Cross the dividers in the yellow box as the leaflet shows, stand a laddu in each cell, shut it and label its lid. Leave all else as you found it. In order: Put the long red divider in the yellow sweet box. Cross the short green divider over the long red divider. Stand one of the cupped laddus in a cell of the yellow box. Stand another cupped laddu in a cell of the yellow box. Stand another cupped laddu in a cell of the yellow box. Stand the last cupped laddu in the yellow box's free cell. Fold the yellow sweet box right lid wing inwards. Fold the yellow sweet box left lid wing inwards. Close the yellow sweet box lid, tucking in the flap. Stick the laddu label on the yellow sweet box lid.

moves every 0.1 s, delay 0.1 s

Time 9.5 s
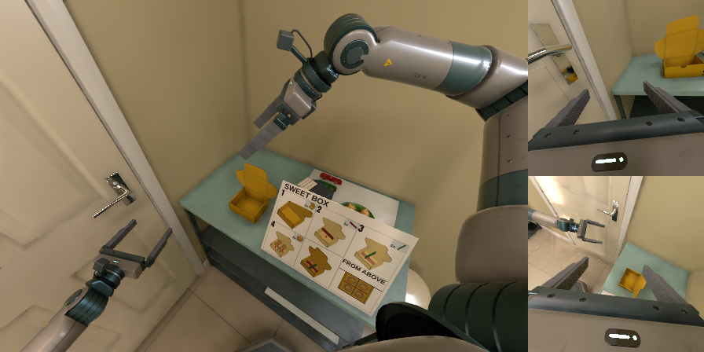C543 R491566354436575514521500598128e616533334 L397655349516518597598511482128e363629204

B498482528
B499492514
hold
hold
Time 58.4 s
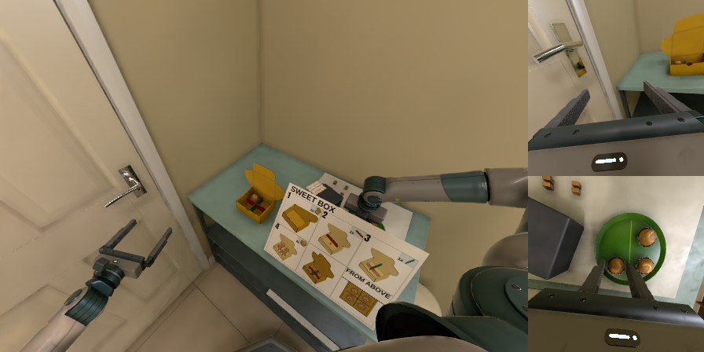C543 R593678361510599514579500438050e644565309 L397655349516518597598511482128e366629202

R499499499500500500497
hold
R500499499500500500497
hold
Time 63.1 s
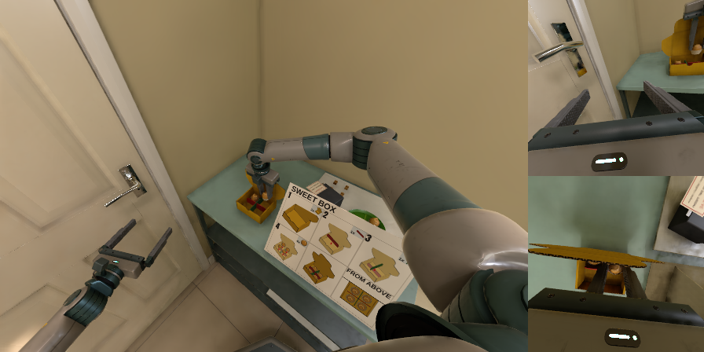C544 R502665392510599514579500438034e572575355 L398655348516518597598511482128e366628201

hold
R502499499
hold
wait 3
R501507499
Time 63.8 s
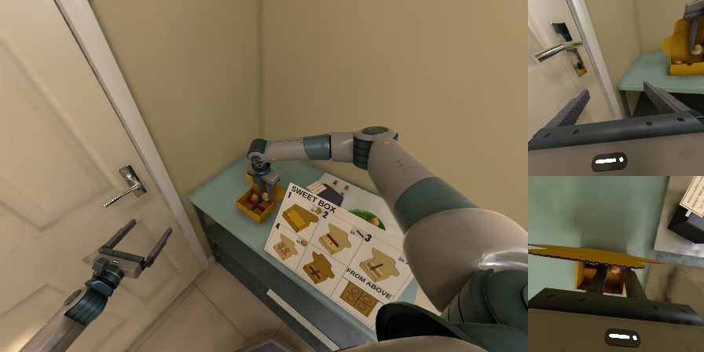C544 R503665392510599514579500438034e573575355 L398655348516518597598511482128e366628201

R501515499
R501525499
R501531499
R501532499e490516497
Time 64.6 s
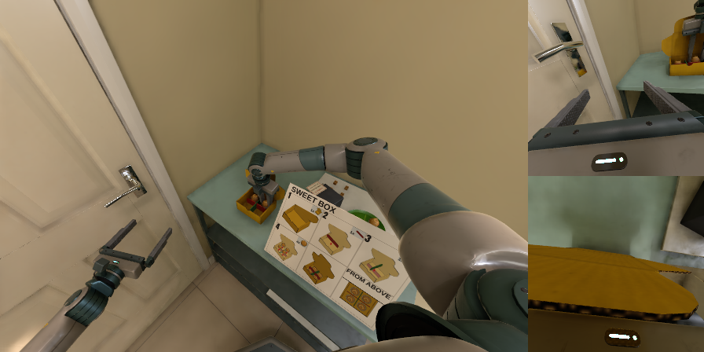C544 R503680392511599513579500438034e570582353 L398655348516518597598511482128e366629201

R501506499500500500504
R501502499
hold
hold
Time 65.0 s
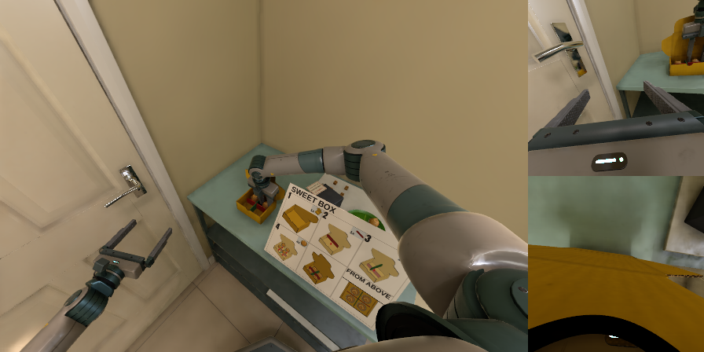C544 R503682392511599513579500438038e569584353 L398655348516518597598511482128e366629201

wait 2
R501490499
R501480499
R501468500
R501460499
R500450498
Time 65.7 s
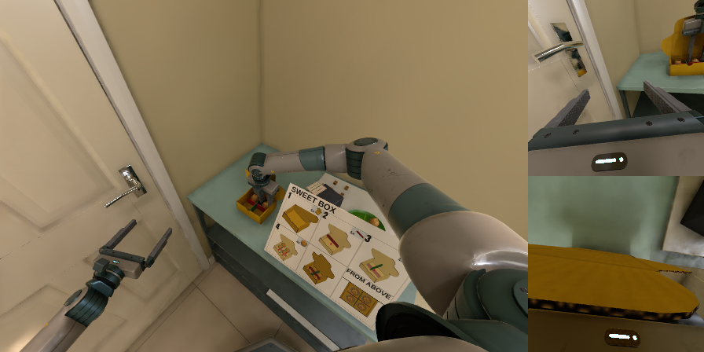C544 R503678392511599514579500438038e570582353 L398655348516518597598511482128e366629201

R500441495
R501433491e512464505
R504429488500500500500e515461504
R511428484e520460502
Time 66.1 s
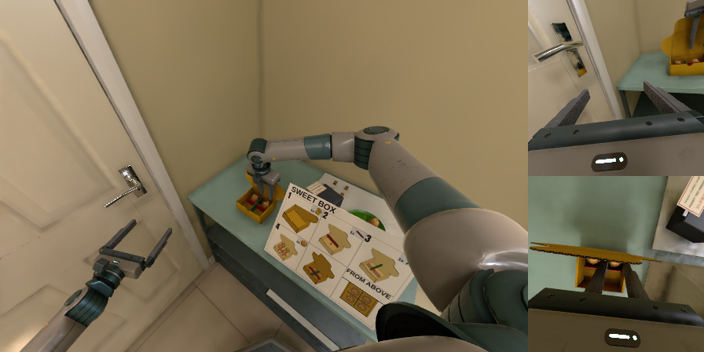C544 R503661391510598514579500439038e574573355 L398656348516518597598511482128e366629201

R520430483
R532436481
R545445480499500500512
R557458479
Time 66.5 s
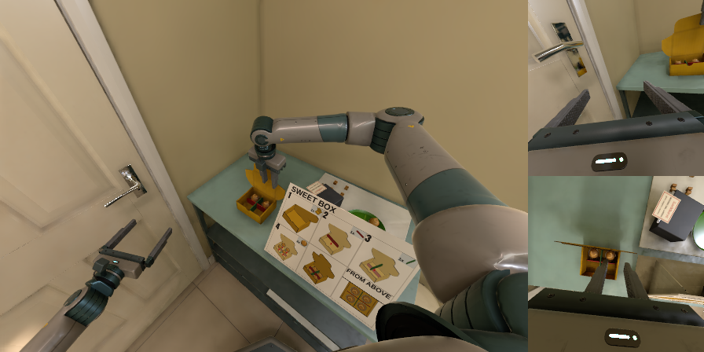C544 R507639387510598515579501439038e582561355 L398655348516518597598511482128e366629201

R566471480
R571486480
R574497480e563494468
R574507481
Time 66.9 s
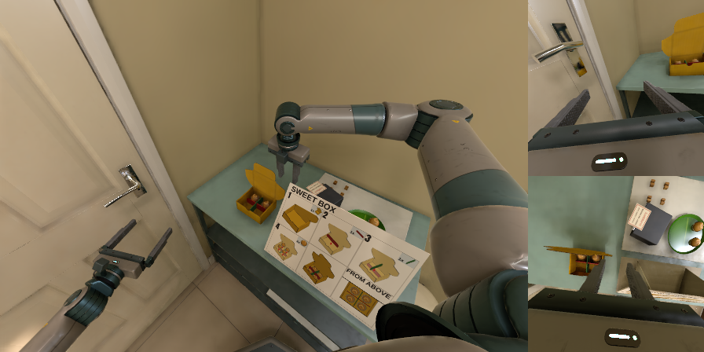C544 R525628381510598514579501439050e601555348 L398655348516518597598511482128e366629201

R573513481
R572519481
R571523481
R570526481500501499500
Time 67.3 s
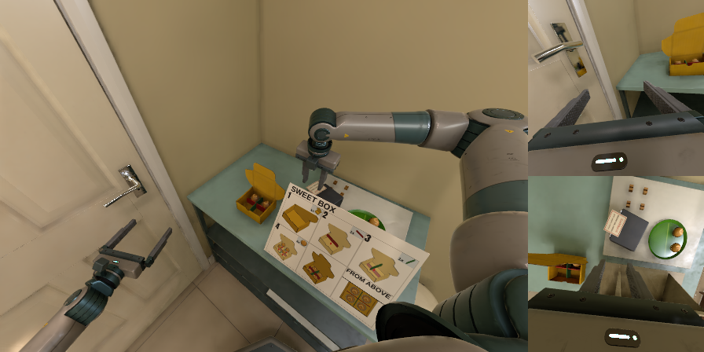C544 R548631375510599514579501439050e620555336 L398655348516518597598511482128e366629201

R568529481
R567531480
R565533480
R564535478
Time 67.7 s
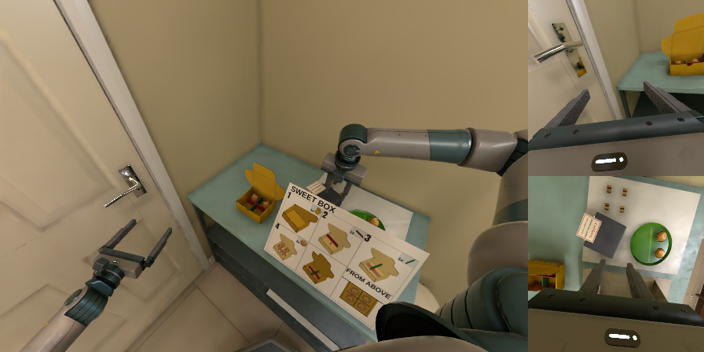C543 R569640370510599514579501438050e636558321 L397655348516518597598511482128e366629202

R562537477
R561539476
R559540475
R556539474
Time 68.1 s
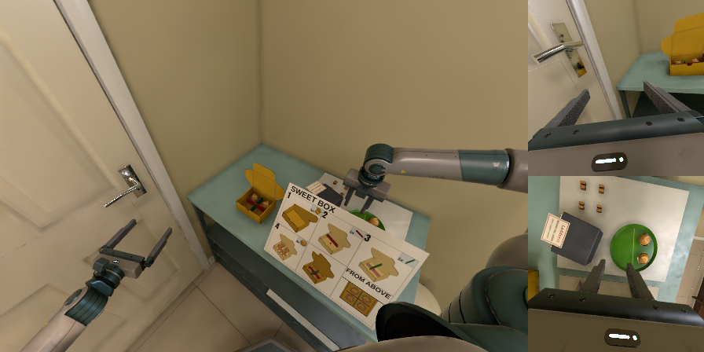C543 R588652363510599514578500438050e646559306 L397655349516518597598511482128e366629202

R551538473
R540531476
R529523481
R517513488
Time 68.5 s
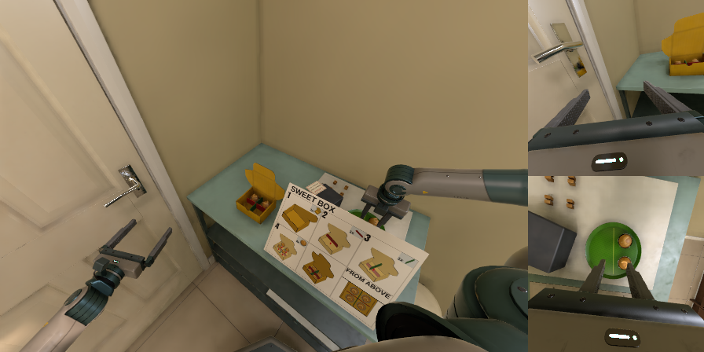C543 R604664356510599514578500438050e652558295 L397655349516518597598511482128e365629202

hold
hold
R501500498
hold
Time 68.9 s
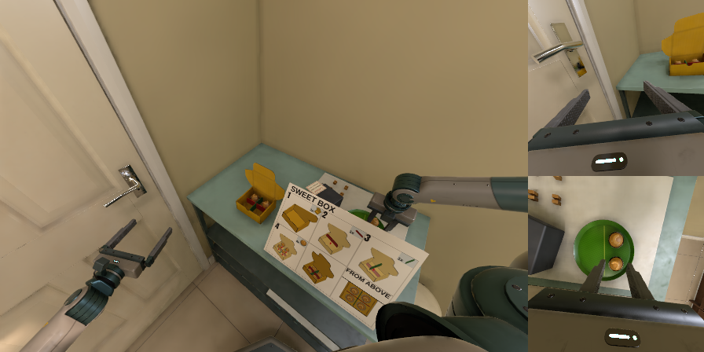C543 R609668353510598514578500438050e653557292 L397655349516518597598511482128e366629202

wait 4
R499499499
R498499499
hold
hold
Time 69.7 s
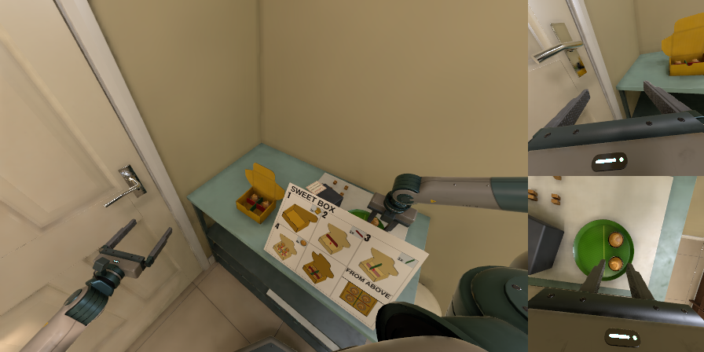C543 R609668353511598514578500438050e653557292 L397655349516518597598511482128e366629202

hold
hold
R499505499
R499512499
R499519499
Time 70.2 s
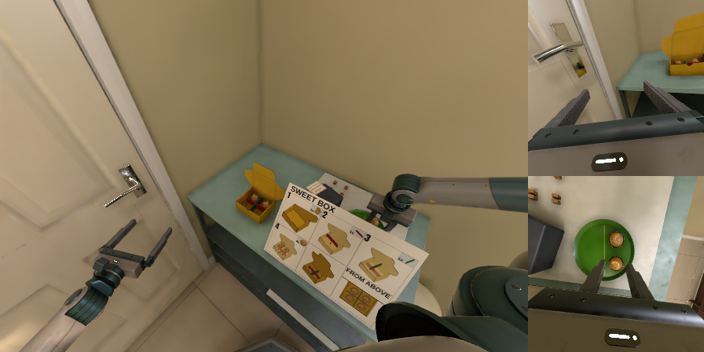C543 R608669353511598514579500438050e653558293 L397655349516518597598511482128e366629202

R499522499
R499521499
R499519498500499500500
R500512498
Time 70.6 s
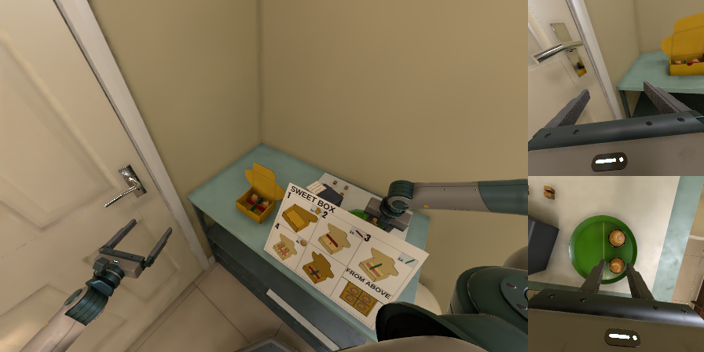C543 R608676353511598514579500438050e652560296 L397655349516518597598511482128e366629202

hold
R500502499
hold
hold
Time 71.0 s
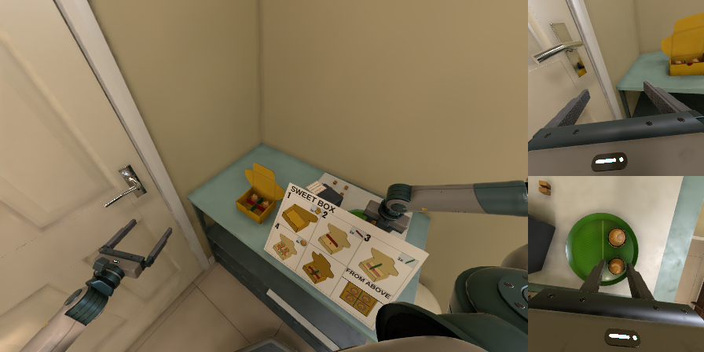C543 R608678353510599514579500439050e651561297 L397655349516518597598511482128e366629202

R500499499500500500497
R499499499500500500496
R499499499500500500497
hold
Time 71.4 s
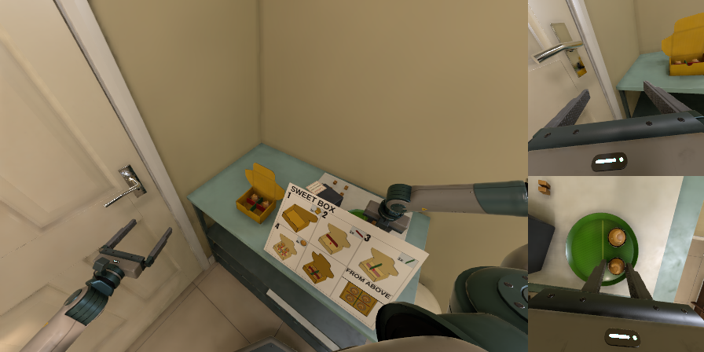C543 R608678352510599514579500439044e651561297 L397655349516518597598511482128e366629202

R500499499500500500497
hold
R500499499500500500497
hold
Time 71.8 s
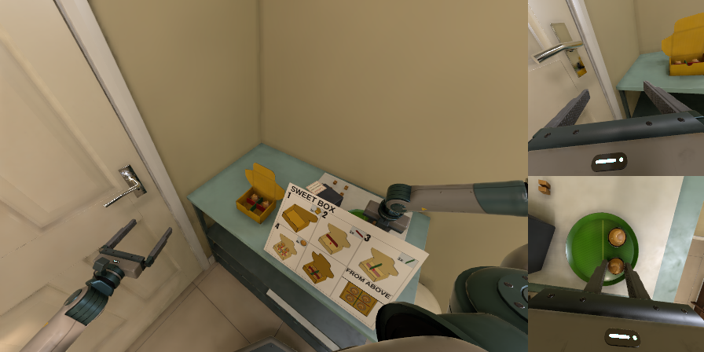C543 R608678353510599513579500439038e651561297 L397655349516518597598511482128e366629202

R500499499501500500497
hold
R500499499500500500497
hold
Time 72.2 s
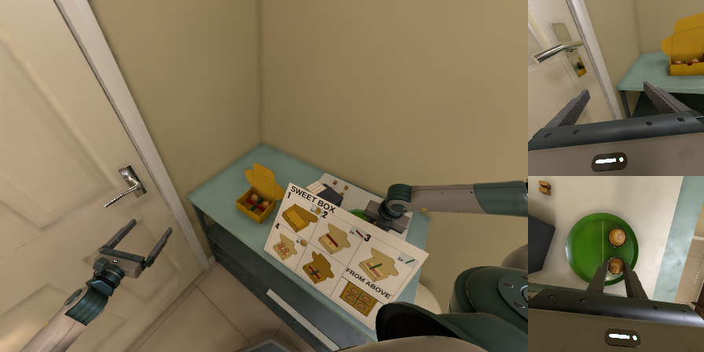C543 R608678353510598514579500439035e651561297 L397655349516518597598511482128e366629202

hold
hold
hold
R499491500
R498481501
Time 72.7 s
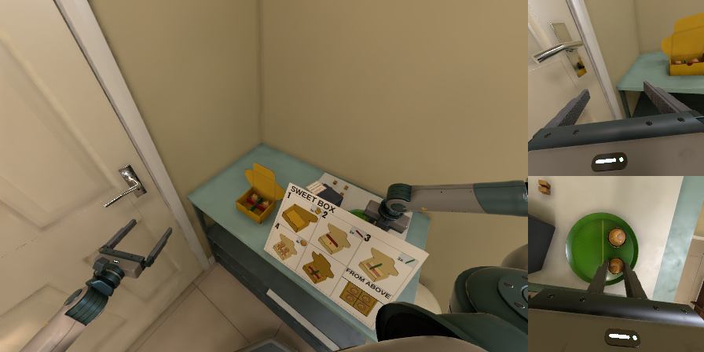C543 R608678352510599513579500439034e651561297 L397655349516518597598511482128e366629202

R492470505
R484463510
R472457517
R461454523e490497523
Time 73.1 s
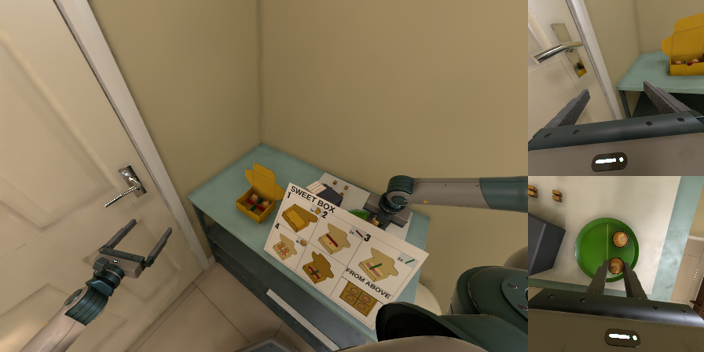C543 R606670355510599514579500439034e652559296 L397655349516518597598511482128e365629202

R453452526e484499531
R448451526e480498537
R445452524e476498541
R443453522e473498543
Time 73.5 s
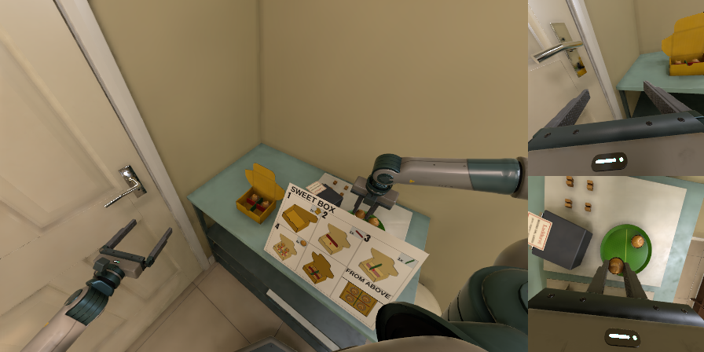C543 R592656362510599513579500439034e648559303 L397655349516518597598511482128e366629202

R440455520e469496546
R438458519
R436461517
R434464516
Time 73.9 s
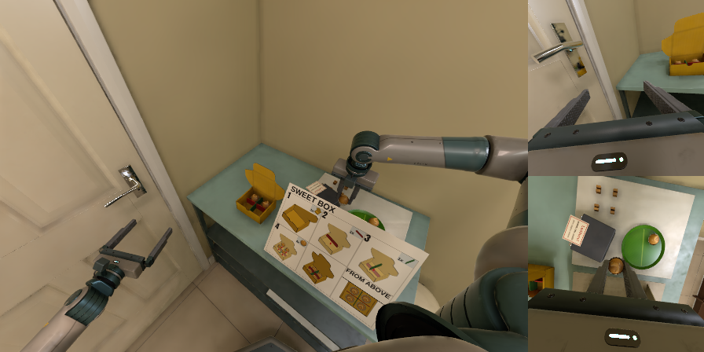C543 R573642369510599513579500439034e639558317 L397655349516518597598511482128e366629202

R432467515
R430471514e447492549
R428475513e444492547
R427480512e440492545
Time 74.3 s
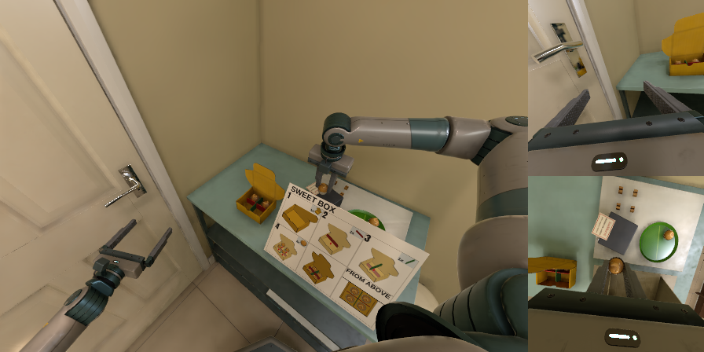C544 R552632374510599513579500439034e626556332 L397655348516518597598511482128e366629202

R426486512
R425493512
R425500512
R426508512
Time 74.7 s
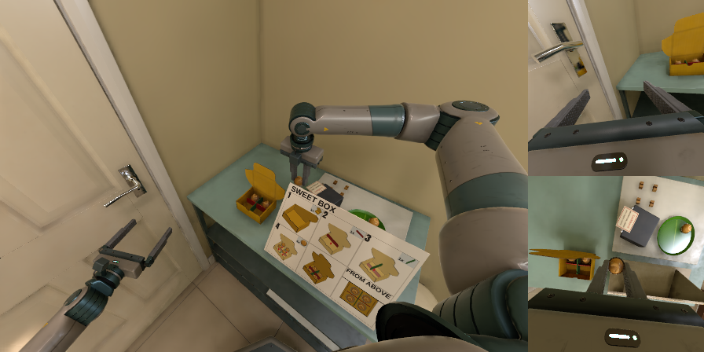C544 R530628379511599513579500439034e607554345 L398655348516518597598511482128e366629201

R428517512
R431526512501500501500e432514521
R435534513e435519516
R440541514
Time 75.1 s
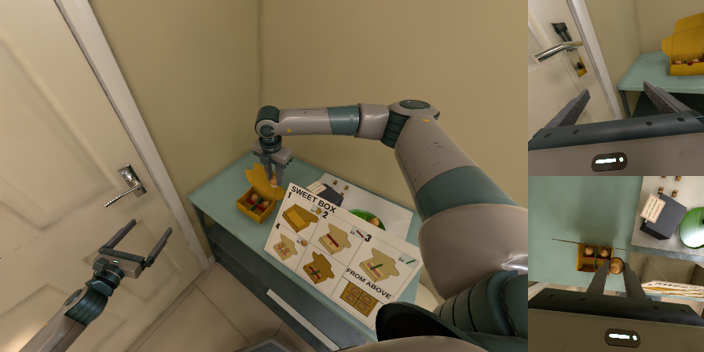C544 R508634383511599513579499438034e585557354 L398655348516518597598511482128e366629201

R445548514
R451553515
R457556515
R465556514
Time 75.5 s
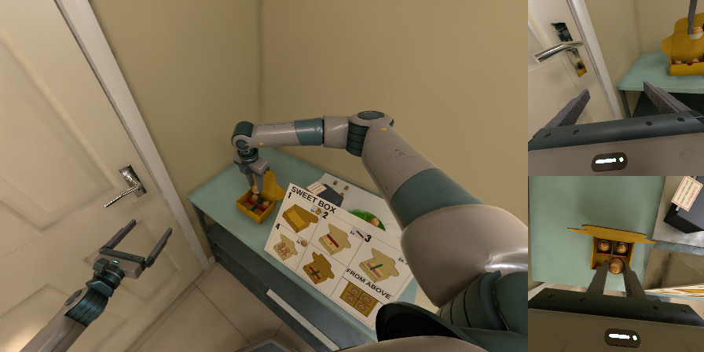C544 R490649388511599513579499438034e566565357 L398655348516518597598511482128e367629201

R474547512
R482536508
R490522505
R496511503
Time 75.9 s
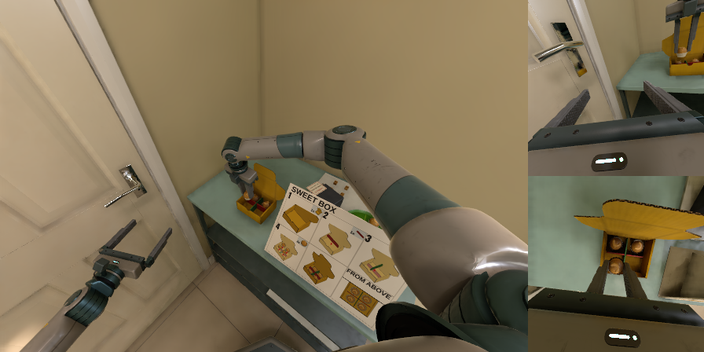C544 R482663391511599513579500438034e554575356 L398655348516518597598511482128e367629201

hold
hold
hold
hold
hold
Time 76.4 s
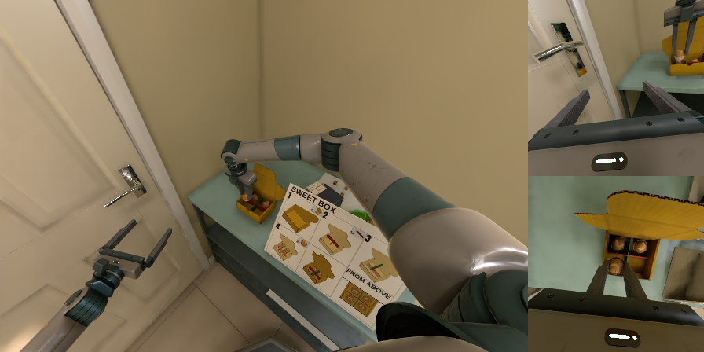C544 R481665392510599514579500439034e552577356 L398655348516518597598511482128e367629201

hold
R503499499
hold
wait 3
R501507499
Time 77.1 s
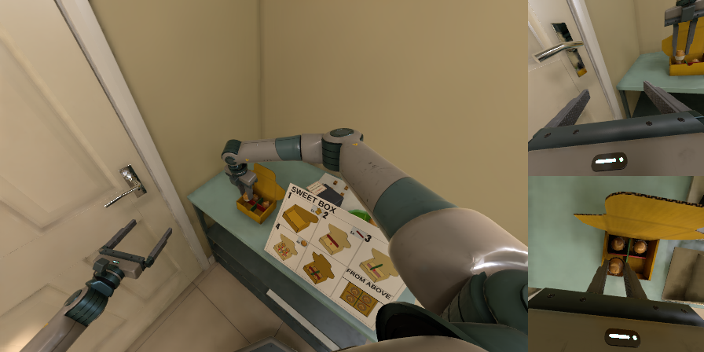C544 R481665392510599514579500439034e552577356 L398655348516518597598511482128e366629201

R501515498
R500525498
R500531499
R500532500
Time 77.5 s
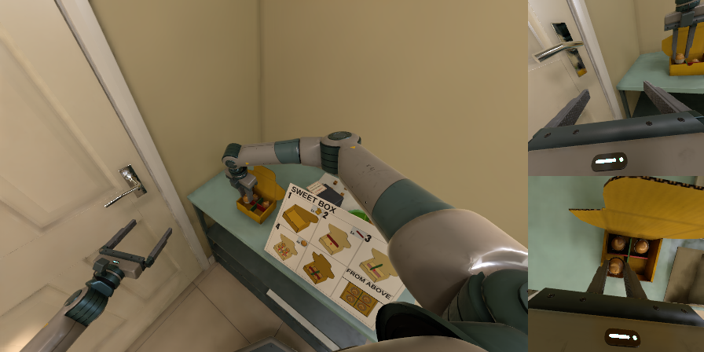C544 R481670392510599514579500439034e552579355 L398655348516518597598511482128e367629201

R500530500
R500524500
R501519499
R501511499
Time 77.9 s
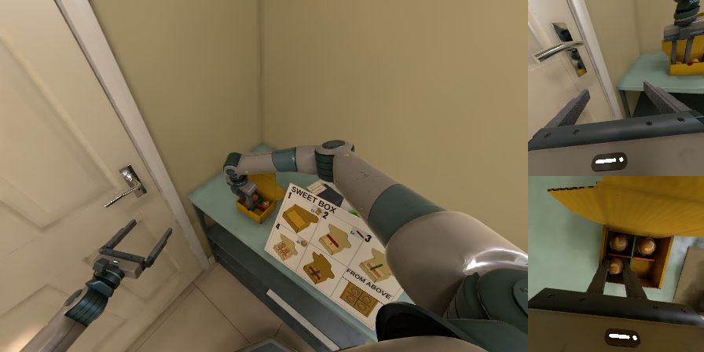C544 R481680392510599513579500438034e549584354 L398655348516518597598511482128e367629201

R501506499500500500504
hold
hold
hold
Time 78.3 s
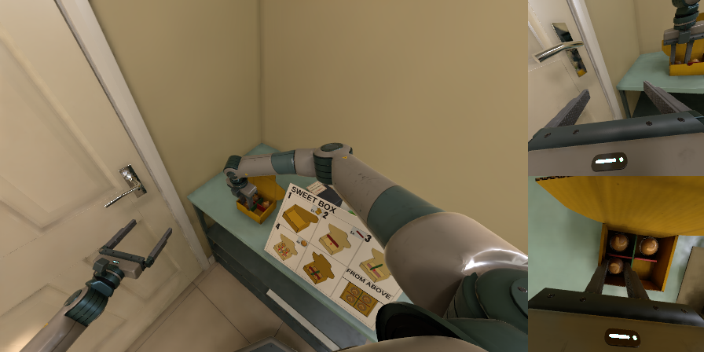C544 R481682392510599513579500438038e548586353 L398655348516518597598511482128e367629201

hold
R501489499
R501480499
R502468500e505480506
R502460499
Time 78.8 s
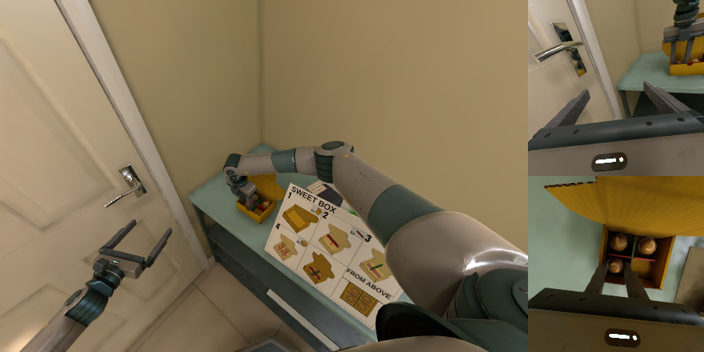C544 R481679392510599514579500438038e549585353 L398655348516518597598511482128e367629201

R505448498
R509439497
R516432495
R524430494
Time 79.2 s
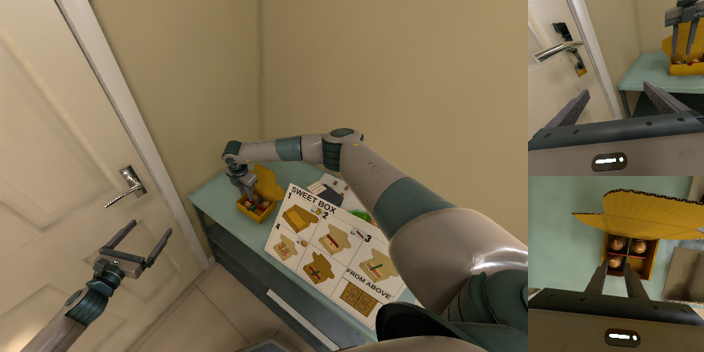C544 R482663391510599514579501439038e553577356 L398656348516518597598511482128e367629201

R533432491
R541435489499500500512
R551443487
R558451486e557469494
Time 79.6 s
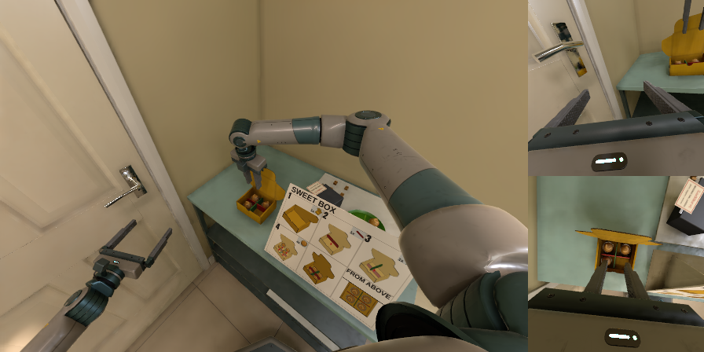C544 R492643389510599514579501439050e564565358 L398656348516518597598511482128e367629201

R566463484e563475489
R571473483
R575484482
R577493483500500499500
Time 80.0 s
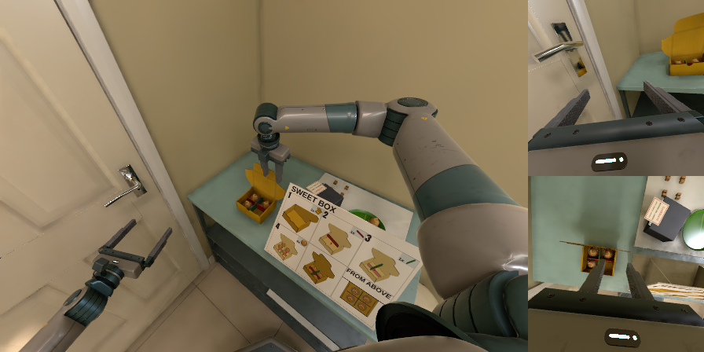C544 R511630385510599514579501439050e584556355 L398655348516518597598511482128e366628201

R578502483
R577509483
R576514483
R574518483e560503461
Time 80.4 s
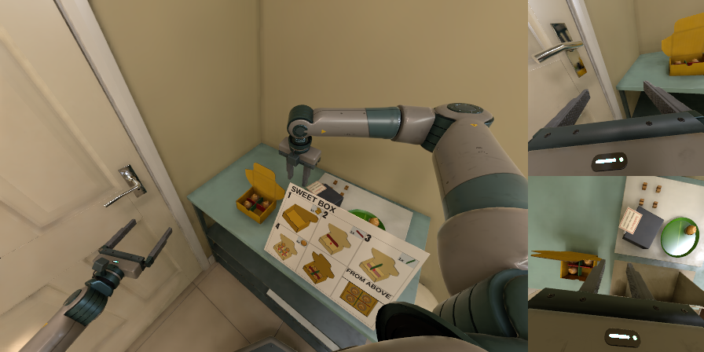C544 R534631380510598514579501439050e606556346 L398655348516518597598511482128e366628201

R573521485
R573524485
R572527485
R571529486
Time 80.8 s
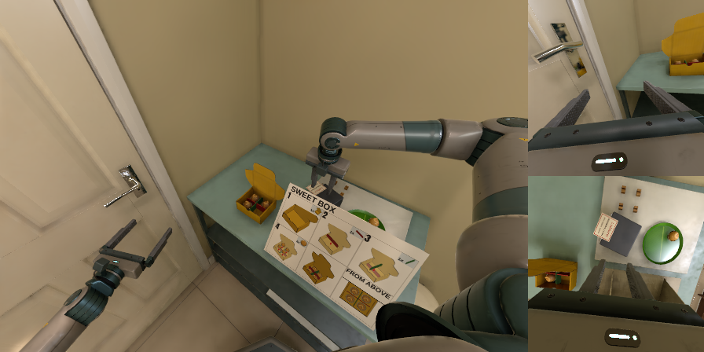C544 R557638375510598514579501439050e624557333 L398655348516518597598511482128e366629202

R570530486
R570532487
R570533488
R569534488
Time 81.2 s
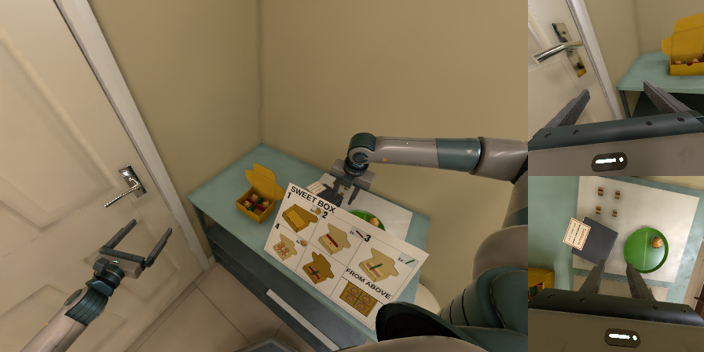C543 R578648371510599514579500439050e638559318 L397655349516518597598511482128e366629202

R569534489
R568534490
R566533492
R563531493
